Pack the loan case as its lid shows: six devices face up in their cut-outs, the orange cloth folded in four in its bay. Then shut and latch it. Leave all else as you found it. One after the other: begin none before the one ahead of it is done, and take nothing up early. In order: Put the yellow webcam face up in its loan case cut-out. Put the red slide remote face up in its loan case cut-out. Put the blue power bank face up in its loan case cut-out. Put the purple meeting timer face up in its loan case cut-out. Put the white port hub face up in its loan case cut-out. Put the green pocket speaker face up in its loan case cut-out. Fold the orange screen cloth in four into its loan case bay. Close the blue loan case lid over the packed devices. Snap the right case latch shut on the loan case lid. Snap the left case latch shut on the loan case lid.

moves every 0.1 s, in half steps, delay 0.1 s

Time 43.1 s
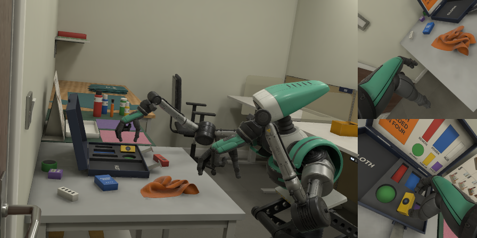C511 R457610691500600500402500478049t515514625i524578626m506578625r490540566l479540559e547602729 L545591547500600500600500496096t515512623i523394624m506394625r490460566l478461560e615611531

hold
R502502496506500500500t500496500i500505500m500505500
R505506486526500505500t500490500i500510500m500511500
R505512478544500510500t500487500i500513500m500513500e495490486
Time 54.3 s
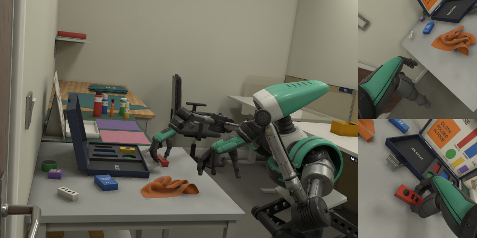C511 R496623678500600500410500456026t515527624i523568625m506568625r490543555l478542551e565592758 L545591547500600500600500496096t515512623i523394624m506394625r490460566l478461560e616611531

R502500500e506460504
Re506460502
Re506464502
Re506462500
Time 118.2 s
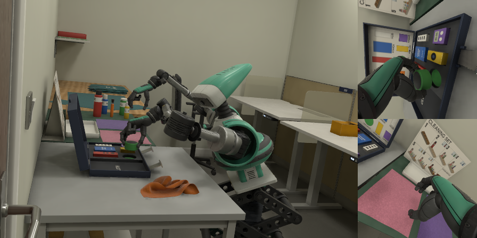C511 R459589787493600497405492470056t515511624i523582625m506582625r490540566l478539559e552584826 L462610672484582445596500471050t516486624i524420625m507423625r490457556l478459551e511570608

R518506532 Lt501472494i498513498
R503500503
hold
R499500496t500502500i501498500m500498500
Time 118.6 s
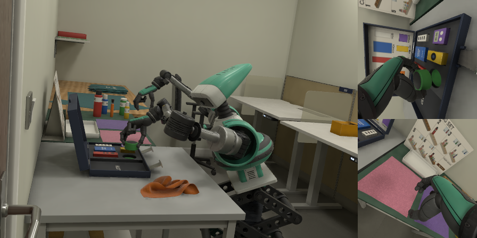C511 R465591796500600500404500471056t515511624i523582625m506582625r490540566l478539559e556585827 L462610672484582445596500471050t515486624i524420625m507423625r490457556l478459551e511570608

R484504462500492500500t501504500i500498500 L497516497506500494500
R467508416500482500500t500501500i500499500m500499500 L495536492517500487500
R455512384500476500500t500504500i500498500m500498500e434484483 L493542491517500487500
R452514379499476502500t501509499i500495500m500495499r500500498l501500498e430480477 L494528494
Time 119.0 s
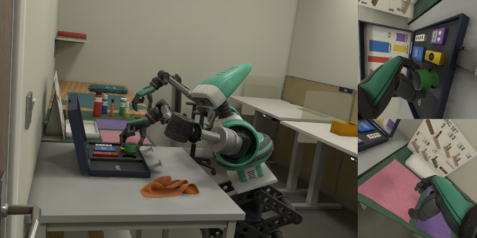C511 R462592788500600500406500466052t515514624i523580625m506580625r490540566l478539559e551584825 L462614672487586450596497471050t515486624i523420625m507423625r490457556l478459551e512573606

R454512381497476501500t500500501i500499500m500499500r501500500l501500500 L497514497
R455514384497476501500t500497500i500501500l500500501 L499510497
R453514383497476501500r500500501 L499510497493500508500
R454512381499476502500e424488451 L502510501484500515500
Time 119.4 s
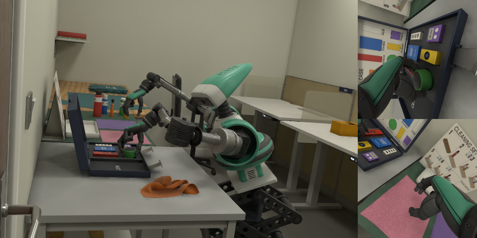C511 R452595763500600500414500450047t515516624i524578625m506578625r490540566l479539559e536581819 L461618671489588453596496471050t515486624i523420625m507423625r490457556l478459551e512576604

R454512381499476502500e425486443 L505510504484500514500
R453512383499476502500 L503512503t501476496i499510499m500513497
R452512381497476501500 L502506501t500490499i500504500m500506499
R454514381497478501500 Lt500501500i500499500m500499500
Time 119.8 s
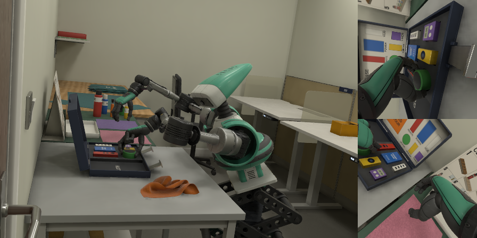C511 R441598739500600500424500435050t515514624i524579625m506579625r490540566l478539560e519579807 L461620671483582446596501471050t515487624i523421625m507423625r490457556l478459551e511575607

R451512382499478504500e435496410 L500506500t500501500
R451512382499476504500e440496402 Lt500501500i500498500m500498500
R451512382499476502500e448496392 Lt500501500i501497500m500498500
R452514385497476501500e456500386 Lt500503500i501494500m500495500
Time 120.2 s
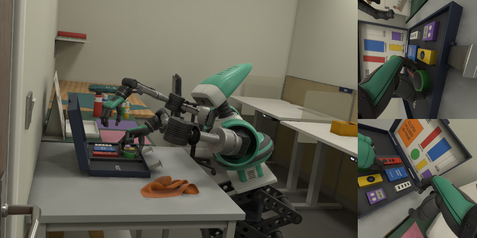C511 R431601714499600499436499423050t515514624i524579625m506579625r490540566l478539560e505578788 L461620671482582446596502471054t516490624i522420625m507422625r490457556l478459551e510575607

R467508420499484502500 Lt500505500i502491501m500493500r500501502l501502503
R486504467499494502500 L500502500t500503500i502489501r500502506l500502505
L500480500t499500500i502489500r500502504l500501504
L499454502i503489499r500502506l500501505
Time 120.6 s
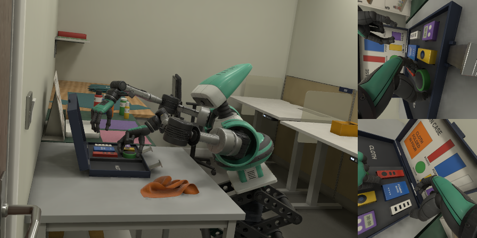C511 R425603697499600499445499416050t515514624i524579625m506579625r490540566l478539560e498578771 L461620671482582446596502471063t516494625i522417626m507415625r490458558l479460553e510576607

L503436510506492500500i501499500r500501505
L510438519516484504500i500505500l501500503
L512454521526474505500i499506500r500500502e496484516
L507472515532468505500t500499500i499501500m500502500l500500501e498490510
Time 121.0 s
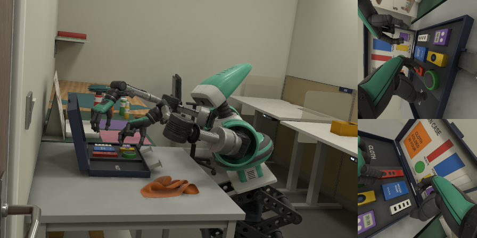C511 R425603698499600498445498416050t515514624i524579625m506579625r490540566l478539560e499578771 L462610673485585450597504476066t515493624i525410625m507414625r490460565l478461558e510572608

L505482515536464507500t500496500i499504500m500505500r500500501l500500501e502484507
L508486513536462507500i500506500e502484507
L509484516535462508500t500496500i500505500m500504500e506472506
L509484516535464508500t500496500i500505500e506476502
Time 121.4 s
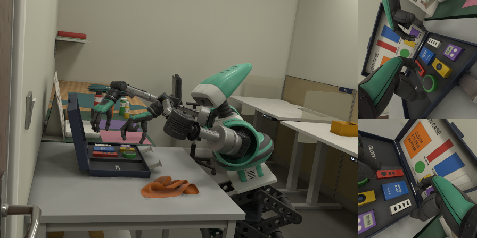C511 R425603698499600498445498417050t515514624i524579625m506579625r490540566l478539560e499578771 L464606677491595469599511503058t515490624i524416625m507418625r490460566l478461560e511569610

L511484517538464507500t500495500i500502500m500503500r500500499l500500499e504486501
L510490514536464507500t500501500m500501500r500501500l501500500e506486500
L505490510524474504500t500498500i500502500m500502500r500501500e509478499
Lt500500499i500501500m500499500r500500501
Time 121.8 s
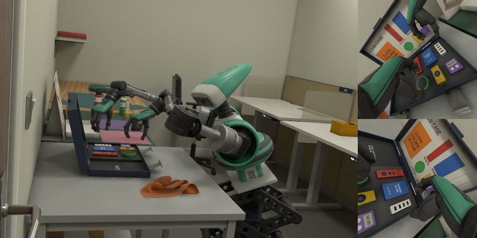C511 R425603698499600498445498417050t515514624i524579625m506579625r490540566l478539560e499578771 L466603682491599492594511532051t515486625i524420625m507421625r490460566l479461559e512565610

Lt500499500r500499500
L500500500500500500500m500499500
hold
hold
B499500504
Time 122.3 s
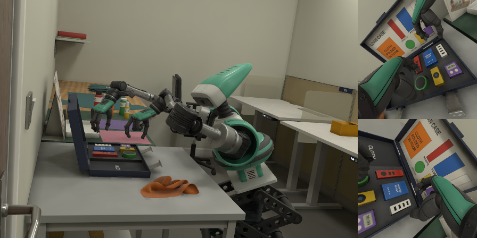C511 R425603698499600498445498417050t515514624i524579625m506579625r490540566l478539560e499578771 L466602682490599496592511537050t515486624i524421625m507420625r490460566l479461560e512563610

B498500514
B496501527
B495502539
B493502549
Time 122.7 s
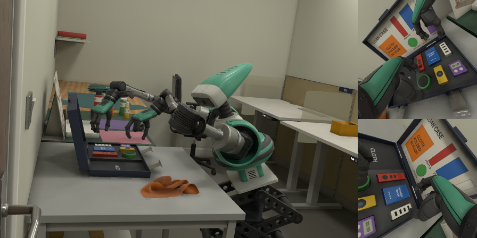C511 R426603691499600498448498415050t515514624i524579625m506579625r490540566l478539560e497578767 L467602678490599495591511540050t515486624i524421625m507420625r490460566l479461560e517563607

B492501559
B490501567
B490502574
B489502578
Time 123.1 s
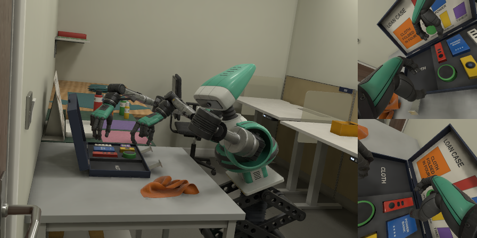C511 R433603662499600498463498407050t515514624i524579625m506579625r490540566l478539560e491578749 L476602655491599494583511555050t515486624i524421625m507420625r490460566l479461560e536563594

B489502581
B488502581
B489502579
B489502576
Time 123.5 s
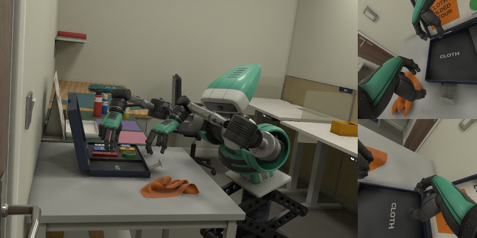C511 R451603624500600498485498401050t515514624i524579625m506579625r490540566l478539560e487578721 L494602627493599492568511572050t515486624i524421625m507420625r490460566l479461560e567564581

B490502571
B491502564
B493502555
B494501545
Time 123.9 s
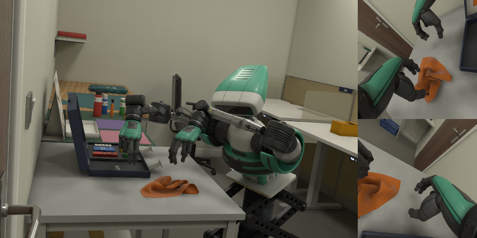C511 R474603593500600498506498400050t515514624i524579625m506579625r490540566l478539560e490578697 L516602606494599491552511585050t515486624i524421625m507420625r490460566l479461560e597564576

B495501533
B497500521
hold
hold
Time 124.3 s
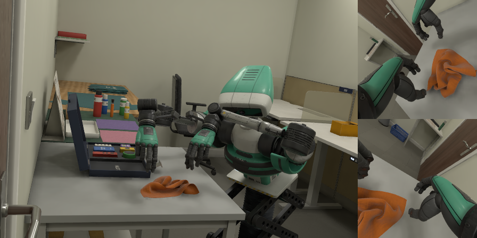C511 R488603581500600498516498401050t515514624i524579625m506579625r490540566l478539560e493578685 L529602597495599490543511590050t515486624i524421625m507420625r490460566l479461560e612564576

hold
hold
hold
E498500
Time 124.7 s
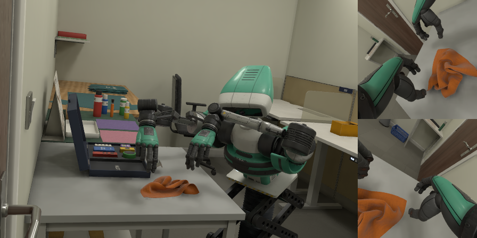C511 R488603580500600498516498401050t515514624i524579625m506579625r490540566l478539560e492578684 L528602597496599490543511590050t515486624i524421625m507420625r490460566l479461560e612564576

E482499
E453496
E418493
E389490
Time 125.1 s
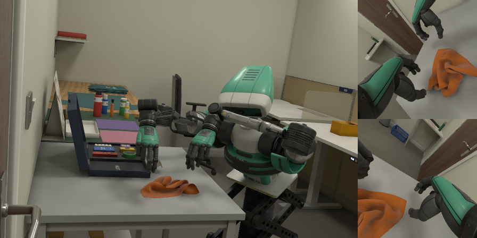C511 R488603580500600498516498401050t515514624i524579625m506579625r490540566l478539560e492578684 L529602597496599490543511590050t515486624i524421625m507420625r490460566l479461560e612563576

E374488
E378489
E399491
E435494
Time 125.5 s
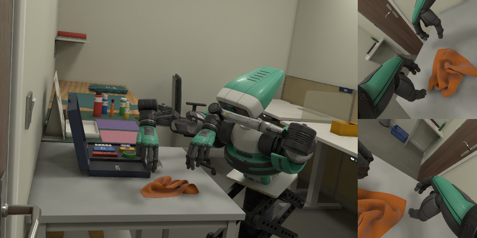C511 R488603580500600498516498401050t515514624i524579625m506579625r490540566l478539560e493578684 L529602597496599490543511590050t515486624i524421625m507420625r490460566l479461560e612563576

hold
hold
hold
hold
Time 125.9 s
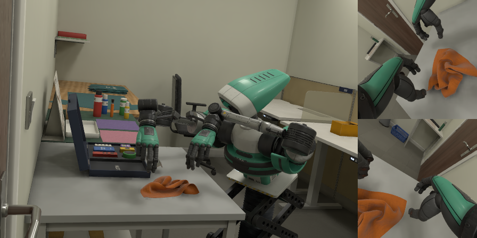C511 R488603580500600498516498401050t515514624i524579625m506579625r490540566l478539560e492578684 L529602597496599490543511590050t515486624i524421625m507420625r490460566l479461560e612563576

hold
hold
R508526490500498500500 L507522494500498500500
R516550483500496500500 L513540488
R513544484 L512536487500498500500
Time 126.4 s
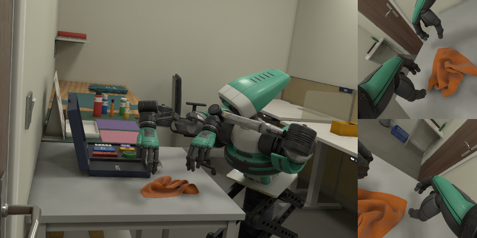C511 R489606579500600498517498401050t515514624i524579625m506579625r490540566l478539560e493578684 L529605596496599490542511590050t515486624i524421625m507420625r490460566l479461560e612564575

hold
hold
hold
hold
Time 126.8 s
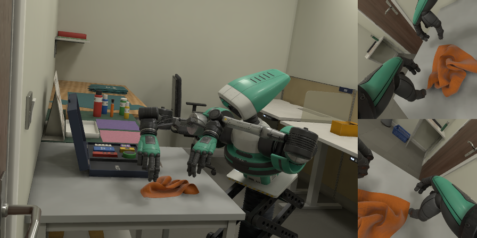C511 R490609578500600498518498402050t515514624i524579625m506579625r490540566l478539560e493581683 L530608595495599490542511590050t515486624i524421625m507420625r490460566l479461560e613566574

R500502500
R500502500 L500500500
R499502502 L500500500
hold
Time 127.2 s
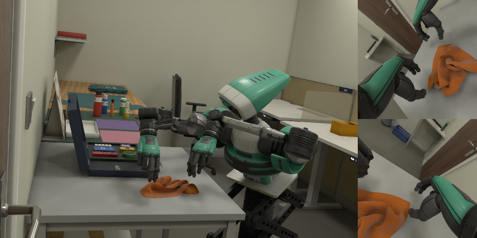C511 R490610578500600498518498402050t515514624i524579625m506579625r490540566l478539560e493581683 L530608595496599490542511590050t515486624i524421625m507420625r490460566l479461560e613566574

R500500500
hold
hold
R498530499500496500500t500501500i500499500m500499500 L505522498504496500500i500501500m500501500
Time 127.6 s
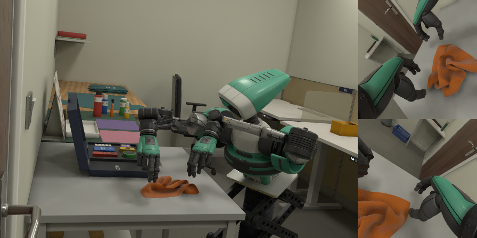C511 R490610578500600498518498402050t515514624i524579625m506579625r490540566l478539560e493581683 L530609595496599490542511590050t515486624i524421625m507420625r490460566l479461560e613567574

R494560500500492500500 L509542495508492497500t500492499i500503500m500504499r500500499l500500499
R492572499500492500500 L507552494508492497500t500498500i500502500m500502500r499500500l499500500
R494560498e496524505 L504544495505494498500t500495500i500503500m500503500r499500500e500514496
R498546499 L504536500t501487498i499508499m500507499r500500498l500500498
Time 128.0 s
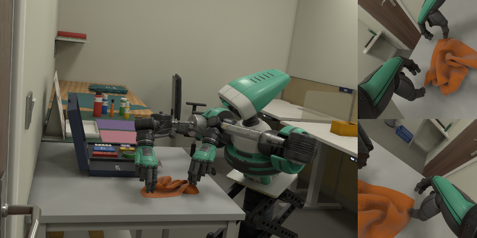C511 R489622577500600498522498403048t515515624i524578625m506578625r490540566l478539560e492587683 L532617594498600495538506592044t515482624i524423625m507423625r490460566l478461559e613570573

R500532500 L504530502t500498500i500501500m500501500r501500500l501500500
R502518501 L502530501t500504500i500499500
R500514500500498500500 L500528500
Rt501500501 L498518499
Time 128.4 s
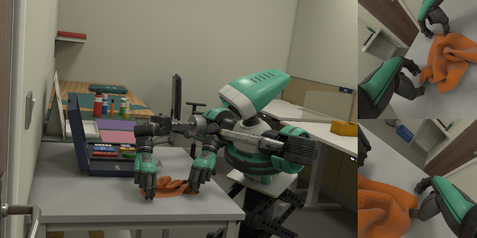C511 R489626577500600498523498403048t514515624i524578625m506578625r490540566l478539560e492589683 L532623594498600495537505593039t515479624i523425625m507425625r490460566l479461559e613573572

hold
Rt501501501
R499514502
hold
L499500497
